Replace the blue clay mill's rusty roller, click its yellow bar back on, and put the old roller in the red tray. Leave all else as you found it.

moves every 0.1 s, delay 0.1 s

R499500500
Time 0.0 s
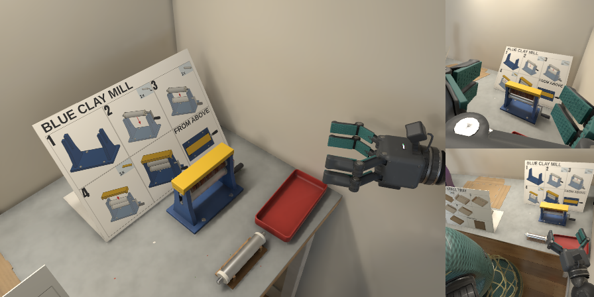C544 R547609361405507531532520593112e688623260

B495500497
B482500491
B467500484
B457501478
R500498498 B455501476
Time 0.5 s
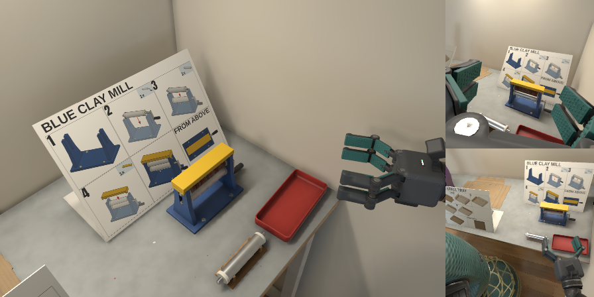C544 R555609346407506536536520591112e690623239

B460501481
R499501501 B471500487
hold
R498501503
hold
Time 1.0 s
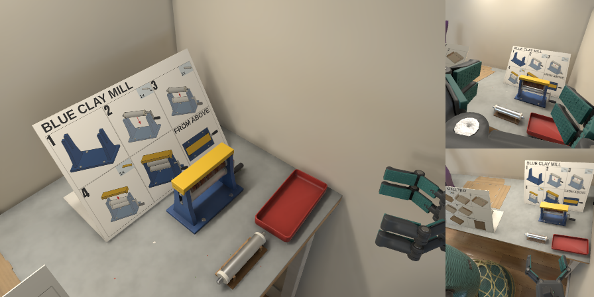C544 R561609332408507540540520589112e692623220

hold
hold
hold
hold
hold
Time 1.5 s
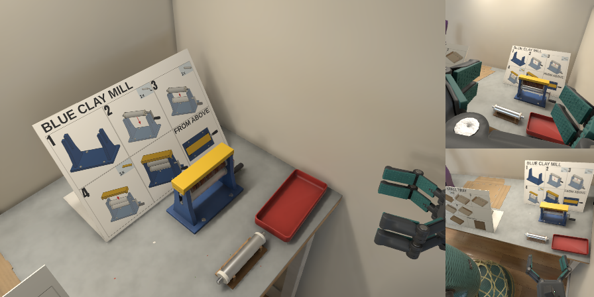C544 R561609332408506539540520589112e692623220

R493501505500504500460
R485502511499509501460
R476504517498514502460
R470504521497518503465
R468504523497519504500
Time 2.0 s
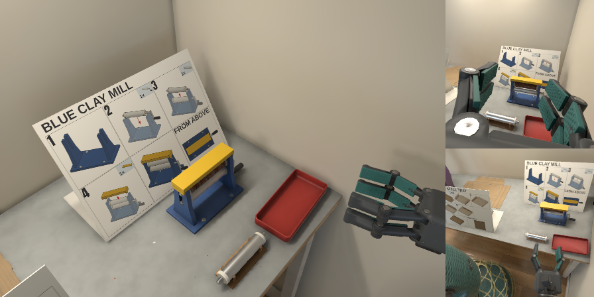C544 R552610339417505556555524580069e689608227

R469505523495520504500e474435536
R469506524493520504500e468439543
R468507525491521504500e461444551
R466508526489521503500e455450557
R465508526487521502500e449455559
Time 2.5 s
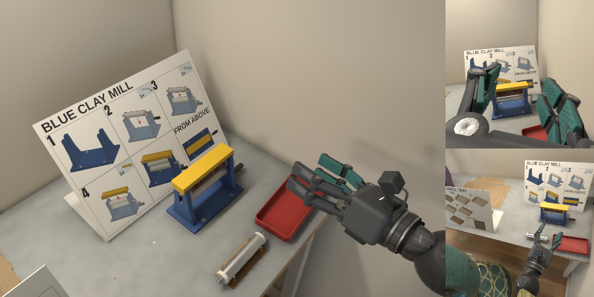C544 R535613352442510581578538550068e671577251

R465508526484521502500e445462558
R466508524483520500500e443465552
R469508522482518499500e439459539
R471507520482518498500e433452528
R471506520481518497500
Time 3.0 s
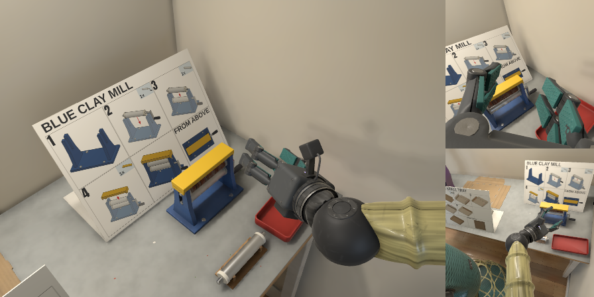C544 R518618365473537589588547507068e640555275

R471506520480517496500
R473507519479517495500
R474506517479517494500
R474505517479516493500
R475506517480515493500
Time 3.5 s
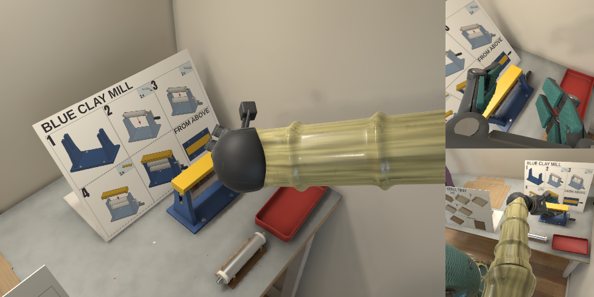C544 R503621376505570571587532462068e603540286

R476507516480515492500
R478507515481515491500
R478507514482514492500
R481507512486511494500
R485507510493506496500
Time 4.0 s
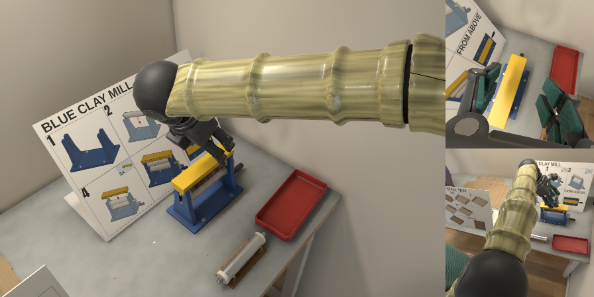C544 R491625384530587539576503435068e573545300

R491505506498502498500
hold
R500500500
hold
R500499500500500500500
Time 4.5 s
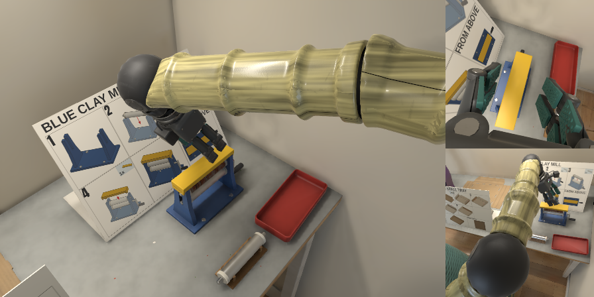C544 R489627385533587536575500433068e569547302

R502502503
R506508507
R508518509
R507528508
R504532505
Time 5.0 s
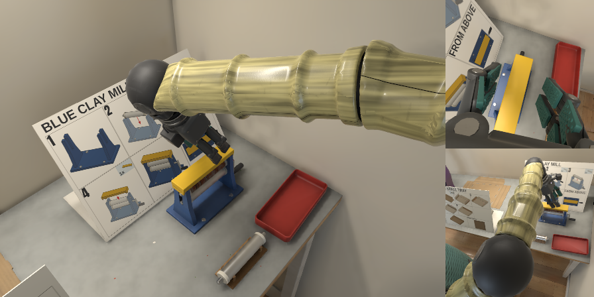C544 R492634388533587536575500433068e570550304

R502529502
R500521500
R500515499
R500509500500501500500
hold
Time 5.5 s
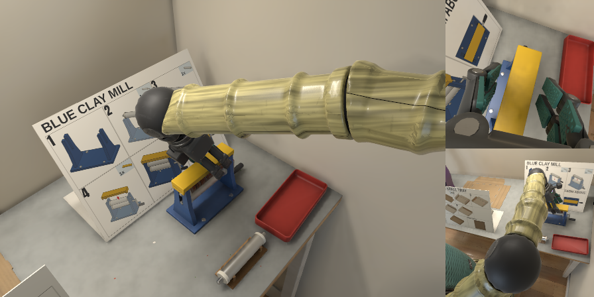C544 R492645389533587536574500433068e569554308

hold
hold
hold
R500500500500500500460
R500500499500500500460
R500500499500500500460
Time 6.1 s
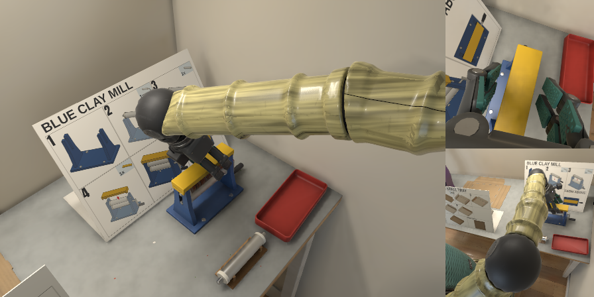C544 R492645389533587536574500433056e569554308

R500499500500500500460
R500499500500500500490
R500499500500500500490
R500499500500500500490
R500496500
R500493500
R500488500
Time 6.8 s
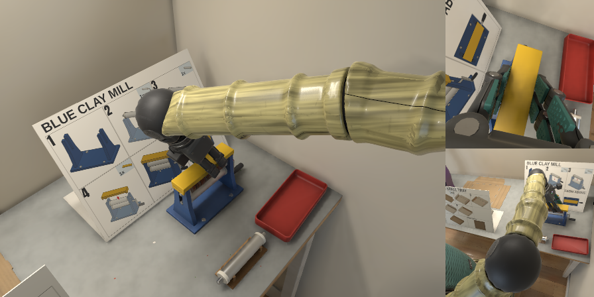C544 R492645389533587536574500433039e569553307

R500487499
R500485500
R499481497
R497480486
R495482473
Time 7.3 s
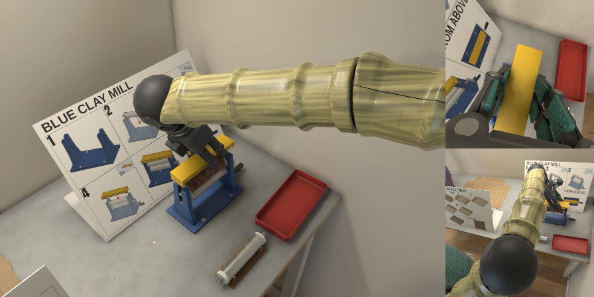C544 R492636388533587536574500433039e570549304

R493488462e505485486
R491498455e504487487
R491508454
R492515456
R493523459
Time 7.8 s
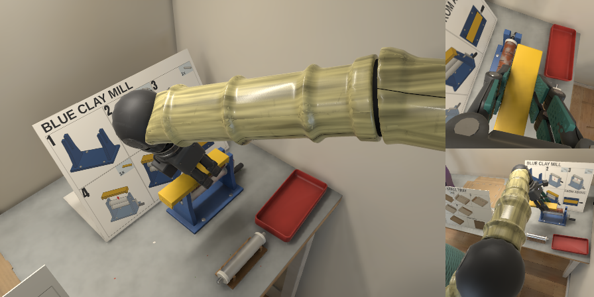C544 R488634366533587537574500433039e572542297

R494530464
R495537471
R496541478
R497542485
R498538491
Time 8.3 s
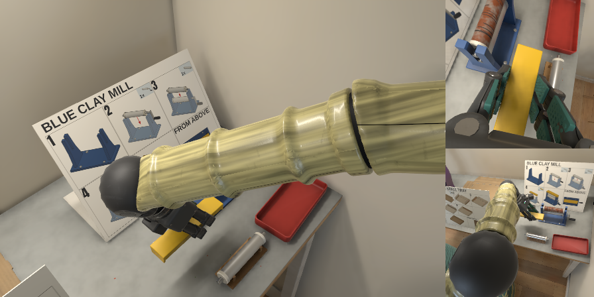C544 R486653350533587536574500433039e566544299

R499528496
R500517498
R500508499
hold
hold
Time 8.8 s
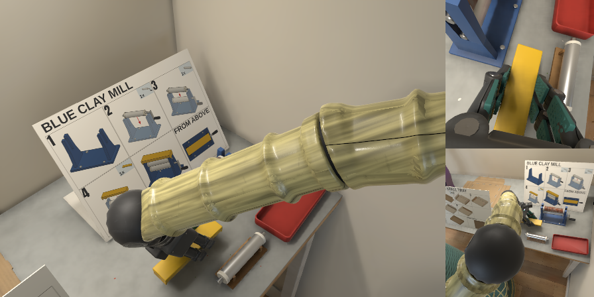C544 R485664348533587536574500433039e563547302

hold
hold
R500505499
R500510499
R499511500
R499509500
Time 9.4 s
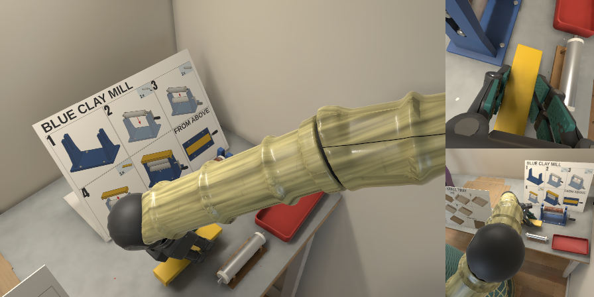C544 R485667348533587536574500433039e562548303

R500508500e501506506
R501507500e502506506
R501504500e501503503
hold
R499500500
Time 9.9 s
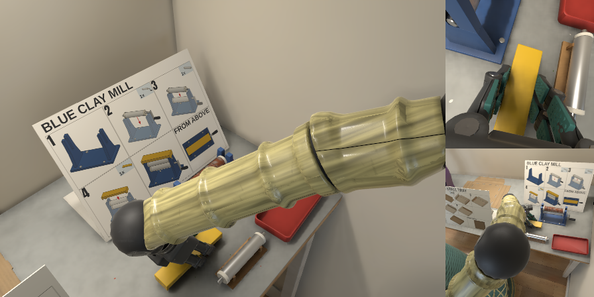C544 R485671348533587536574500433039e562550305

hold
R500500500500500500529
hold
hold
hold
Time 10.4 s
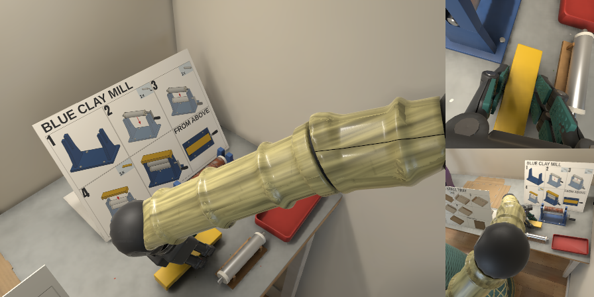C544 R485671348533587536574500433055e562551305

R500499500
R500495500
R500489500
R500481499
R499474500
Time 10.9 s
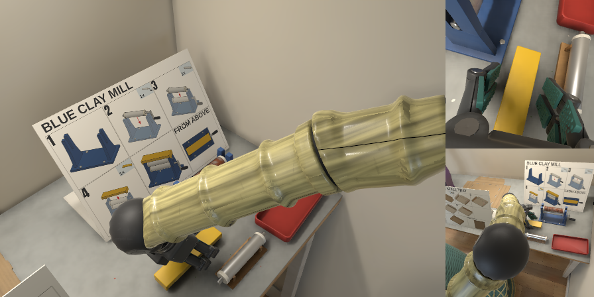C544 R485668348533587536574500433068e562550304

R499465501500500501500
R500457503501500502500
R501451508502500503500
R502451514502500502500
R503457526502500502500
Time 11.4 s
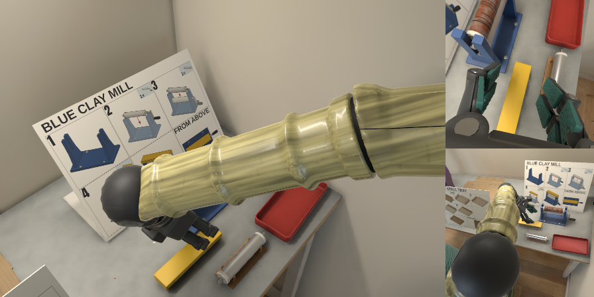C544 R485648350530588537574503433068e570542297

R503465535502500503500
R505478544502500503500
R506491549502500502500
R506503550503500502500
R505509545503500502500
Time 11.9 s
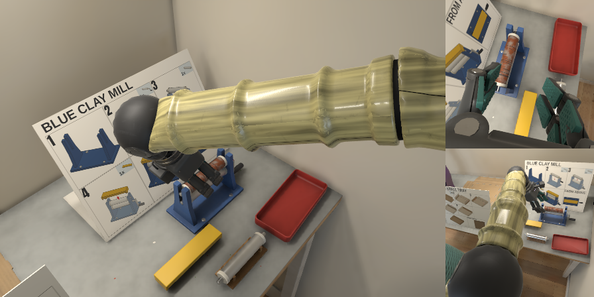C544 R488632373526588540574509433068e575544299

R504512532
R502512518
R500507507502499500500
hold
hold
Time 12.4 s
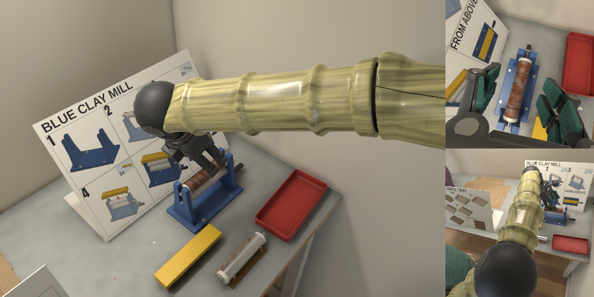C544 R489637385524587543574512434068e574549303

R500501500
hold
hold
R500508500500500500486
R500517500
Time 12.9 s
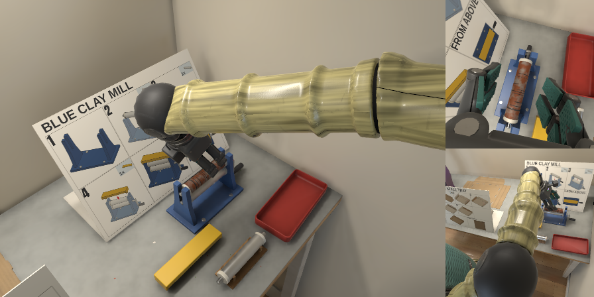C544 R489637385524587543574512434068e574549303

R500524500
R500526500
R499521499
R500514499
R500507500
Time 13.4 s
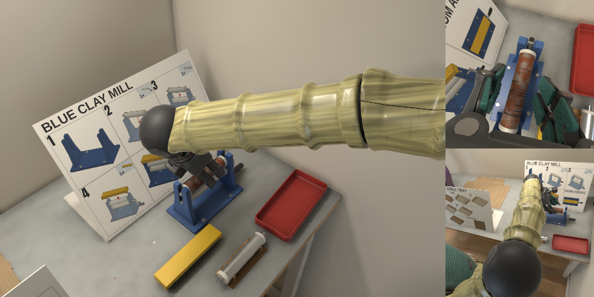C544 R489649385524587543574512434054e573553306

hold
hold
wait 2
R500500500500500500460
R500500500500500500460
R500500499500500500460
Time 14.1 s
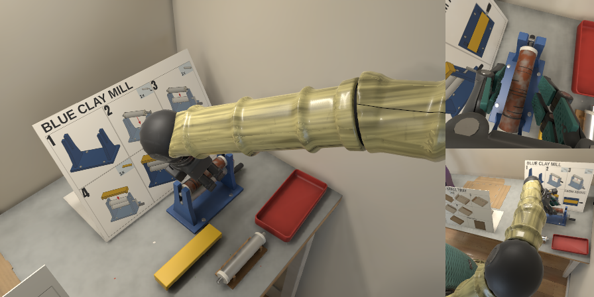C544 R489650385524587543574512434042e573553307

R500500499500500500469
R500499500
R500496500
R500492500
R499487500
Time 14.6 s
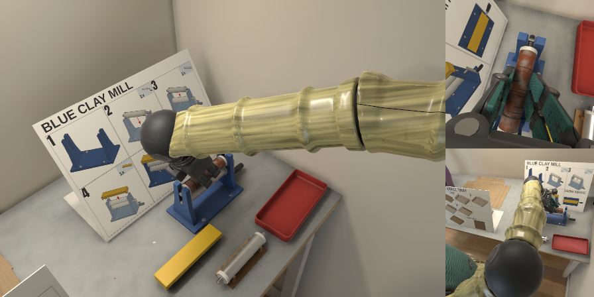C544 R490650385524587543574512434027e573553306

R499483500
R500477500
R503474499
R519479498499500499500
R536488497498499498500e533497492
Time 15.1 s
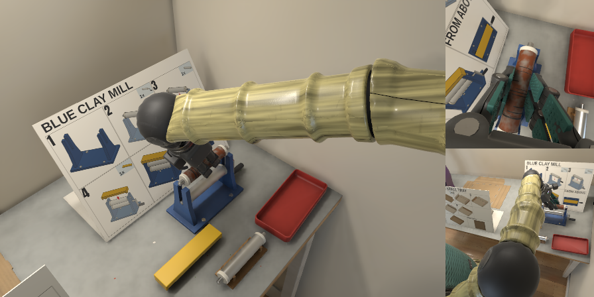C544 R491639385524587543574512434027e577549302

R548499496498498498500e541500492
R552506495498498498500
R552511495498499497500
R551515495497499497500
R550519495497499497500
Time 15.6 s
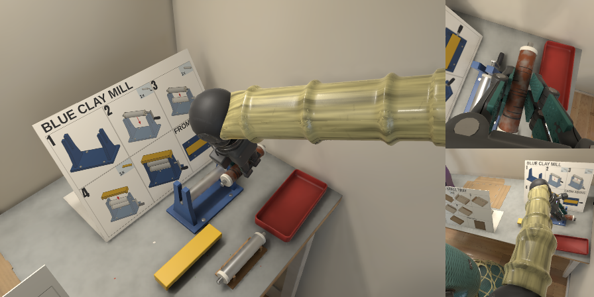C544 R517641383526588540576507436027e599550297

R549521496498498497500
R544524496498498497500
R537527496498499497500
R524525497
R511518499499500499500
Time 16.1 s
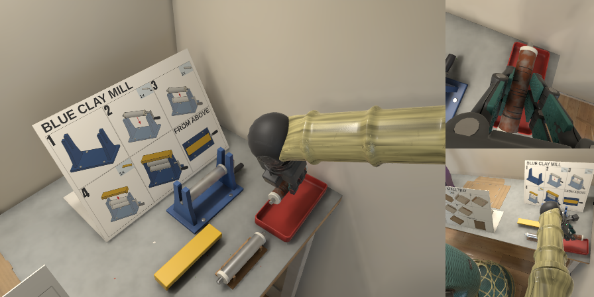C544 R541655381530588538578500438027e613554295

R503509499
hold
hold
hold
hold
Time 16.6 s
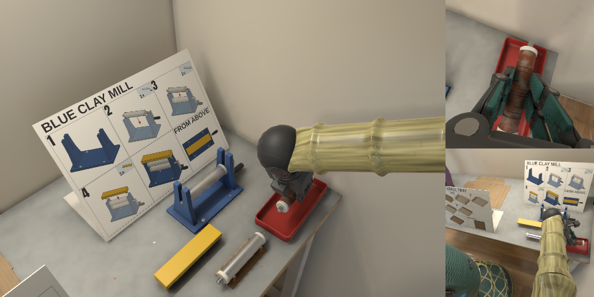C544 R543658381530588537578500438027e614555296

hold
R499498499
hold
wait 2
R499505500
R499511500501499500500
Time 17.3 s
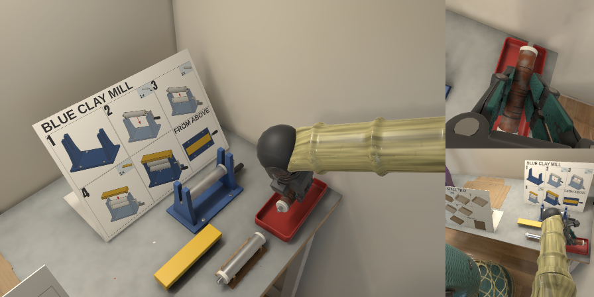C544 R543658380530588537578500438027e614556296

R499517500
R499519500
R499516500
R499511499
R499507499
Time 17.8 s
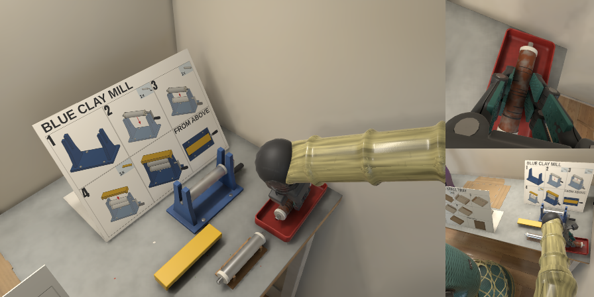C544 R542667381530588538579500438027e612559299

R499506499
hold
R500501499
R500500500
hold
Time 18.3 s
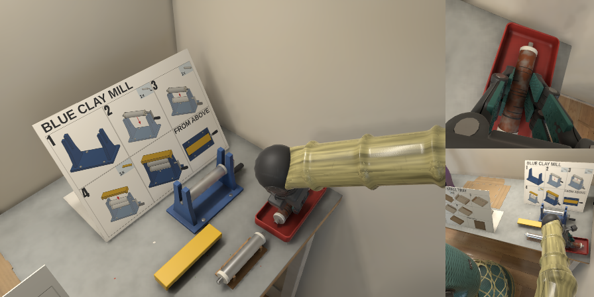C544 R542670380529588538579500439027e612559300

R500500500500500500515
hold
hold
hold
hold
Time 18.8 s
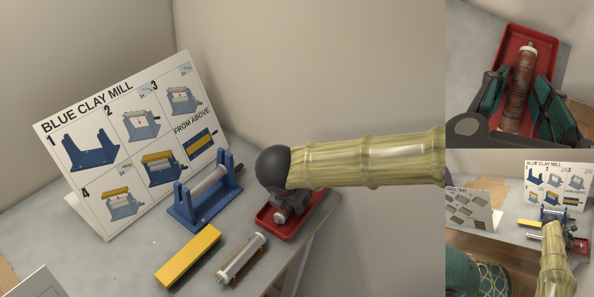C544 R542670381529588538579500439042e612559300

R499495500
R499489500
R500481500
R499476498
R491475489500501501500
R481479478500502502500
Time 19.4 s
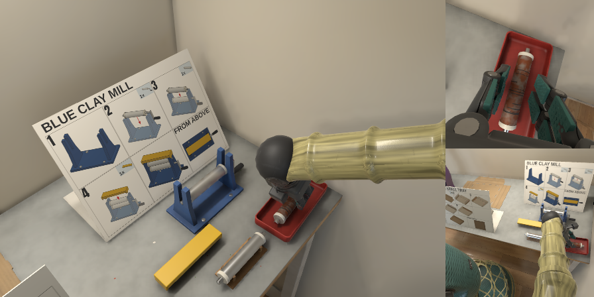C544 R542661380529588538579501438042e613555296

R474485470501502503500e495489492
R471490467501502503500
R471494465500502503500
R469495464500502504500
R470497464501502504500
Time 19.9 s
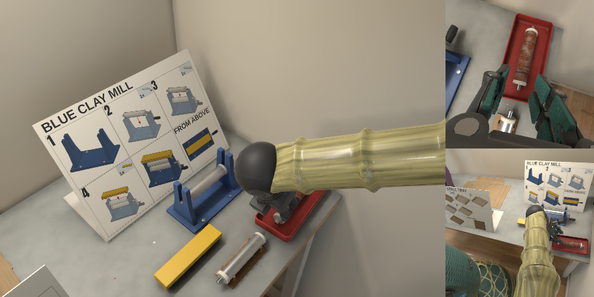C544 R527655363526589538576506436042e608548292

R470499464501502504500
R472501466500501503500
R475502471500501503500
R482505479
R489505487
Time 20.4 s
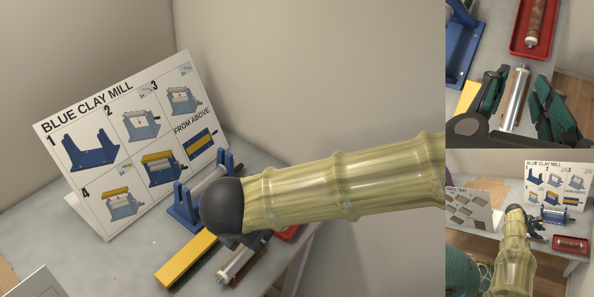C544 R513655345521589540574512434042e599543291

R495504494499500501500
hold
R500500500
hold
R499501500500500500512
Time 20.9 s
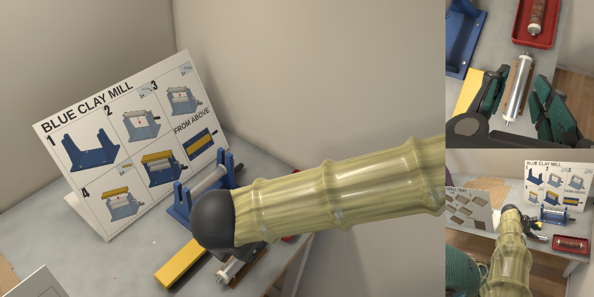C544 R511656342521590539574512434042e599543291

R500507501
R500515502
R500521501
R500523500
R500519500e495509511
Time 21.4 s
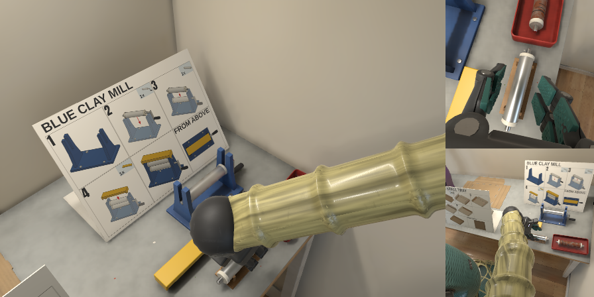C544 R511663343521590539574512434054e596546295

R500514500e497507509
R500507500e498504504
hold
hold
hold
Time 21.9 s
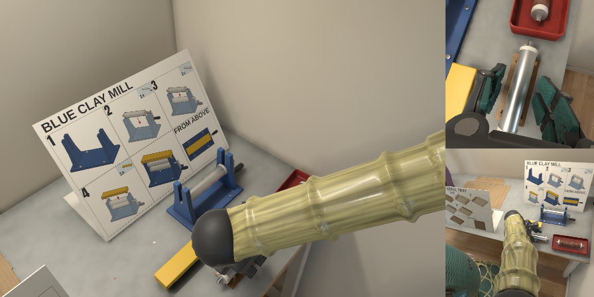C544 R511668343521590539574512434054e595548298

R500500499500500500460
R500500499500500500460
R500500500500500500460
R500500500500500500472
hold
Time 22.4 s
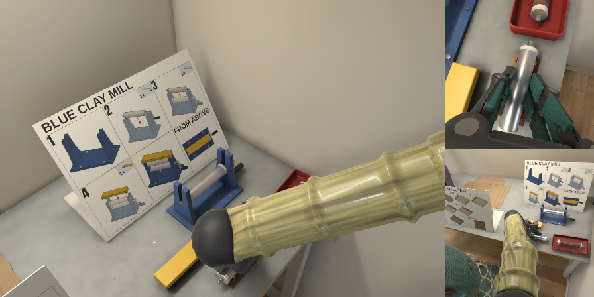C544 R511668343521590539574512434027e595548298

R500497500
R500493500
R499486500
R499480501
R496472508501501499500
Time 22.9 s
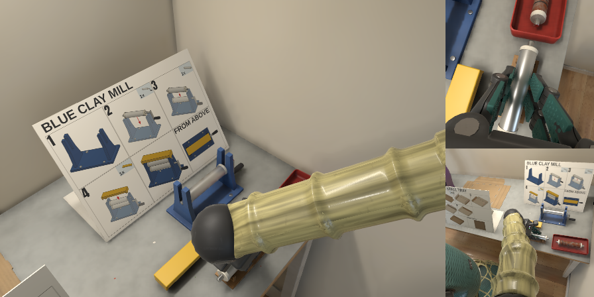C544 R511663343521590539574512434027e597546295

R492467516
R486465526501500499500
R482467534502500499500
R480471539502500498500
R479474540502500499500
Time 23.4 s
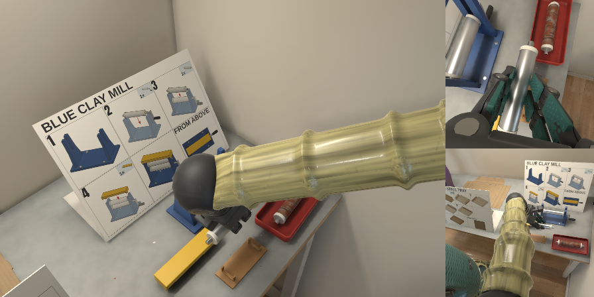C544 R503646358523589540574511433027e591543294

R479476541503499499500
R479479542503499499500e477507513
R479485542502500499500
R481491540502500499500
R485498529
